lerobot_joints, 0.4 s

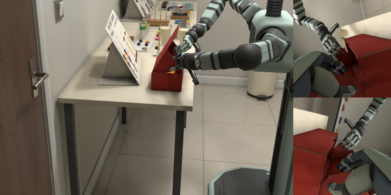R joints 129 54 21 129 -26 -2 -151, 464 -92 114, 76 39 -52, -29 92 27, 31, tips 13 17 105, 18 60 105, 3 60 105, -11 61 102. L joints 113 67 50 128 -2 -7 -155, 463 97 114, 74 -40 -54, 33 92 -22, 31, tips 13 -16 105, 17 -60 105, 4 -60 105, -10 -64 102. Torso joints 670. Base. Camera 377 1746 702, 11 -91 -41, -99 -13 1
{"right_j1.pos": 129.0, "right_j2.pos": 54.4, "right_j3.pos": 21.1, "right_j4.pos": 129.2, "right_j5.pos": -26.0, "right_j6.pos": -2.2, "right_j7.pos": -151.3, "right_grip.pos": 38, "right_thumb_x.pos": 13.0, "right_thumb_y.pos": 16.6, "right_thumb_z.pos": 104.6, "right_index_x.pos": 17.7, "right_index_y.pos": 60.2, "right_index_z.pos": 105.4, "right_middle_x.pos": 3.4, "right_middle_y.pos": 60.0, "right_middle_z.pos": 104.9, "right_ring_x.pos": -10.7, "right_ring_y.pos": 61.1, "right_ring_z.pos": 102.2, "left_j1.pos": 113.3, "left_j2.pos": 67.3, "left_j3.pos": 49.9, "left_j4.pos": 128.3, "left_j5.pos": -2.0, "left_j6.pos": -6.8, "left_j7.pos": -155.2, "left_grip.pos": 39, "left_thumb_x.pos": 13.0, "left_thumb_y.pos": -16.4, "left_thumb_z.pos": 104.7, "left_index_x.pos": 17.4, "left_index_y.pos": -60.0, "left_index_z.pos": 105.4, "left_middle_x.pos": 3.6, "left_middle_y.pos": -60.1, "left_middle_z.pos": 105.2, "left_ring_x.pos": -10.3, "left_ring_y.pos": -64.5, "left_ring_z.pos": 102.2, "t1.pos": 670.0, "forward.pos": 0.0, "left.pos": 0.0, "turn_left.pos": 0.0}

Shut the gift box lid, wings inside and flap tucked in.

{"right_j1.pos": 130.3, "right_j2.pos": 55.8, "right_j3.pos": 20.7, "right_j4.pos": 129.1, "right_j5.pos": -25.2, "right_j6.pos": -6.2, "right_j7.pos": -145.9, "right_grip.pos": 61, "right_thumb_x.pos": 13.0, "right_thumb_y.pos": 7.1, "right_thumb_z.pos": 104.8, "right_index_x.pos": 17.7, "right_index_y.pos": 71.3, "right_index_z.pos": 105.4, "right_middle_x.pos": 3.4, "right_middle_y.pos": 71.9, "right_middle_z.pos": 105.9, "right_ring_x.pos": -10.8, "right_ring_y.pos": 72.8, "right_ring_z.pos": 102.2, "left_j1.pos": 116.8, "left_j2.pos": 70.5, "left_j3.pos": 53.0, "left_j4.pos": 128.8, "left_j5.pos": 4.4, "left_j6.pos": -12.4, "left_j7.pos": -147.1, "left_grip.pos": 60, "left_thumb_x.pos": 13.0, "left_thumb_y.pos": -7.2, "left_thumb_z.pos": 104.7, "left_index_x.pos": 17.4, "left_index_y.pos": -71.8, "left_index_z.pos": 105.4, "left_middle_x.pos": 3.6, "left_middle_y.pos": -71.9, "left_middle_z.pos": 105.3, "left_ring_x.pos": -10.3, "left_ring_y.pos": -73.4, "left_ring_z.pos": 102.3, "t1.pos": 669.2, "forward.pos": 0.0, "left.pos": 0.2, "turn_left.pos": 0.0}
